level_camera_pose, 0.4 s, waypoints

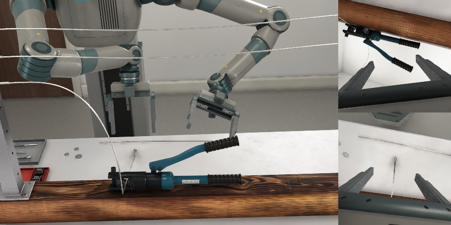R -179 1023 1530, 0 94 -34, 100 0 -1, 128. L 76 939 1374, -19 9 -98, 91 38 -14, 128. Camera 1119, -3 53 85, 100 6 0
R455756633500594466600500499128 L519735593481509402591538486128

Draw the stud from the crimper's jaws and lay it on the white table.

R455750633499594466600500498128 L519735593481509402591538485128
